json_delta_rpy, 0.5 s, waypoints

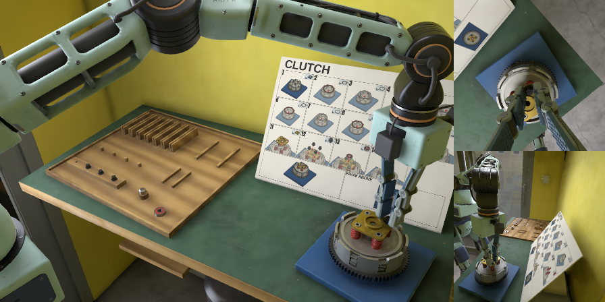R 565 -369 131, -1 0 -100, -31 -95 0, 16. Base. Camera 8 -545 610, 59 60 -54, 69 -72 -6

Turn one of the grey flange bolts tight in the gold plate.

{"arm": {"position": {"x": -0.2, "y": -0.1, "z": -0.3}, "rotation": {"roll": 0.0, "pitch": 0.0, "yaw": 22.3}, "grip": 0.13}, "base": {"forward": -0.1, "left": 0.1, "turn_left": 0.0}}
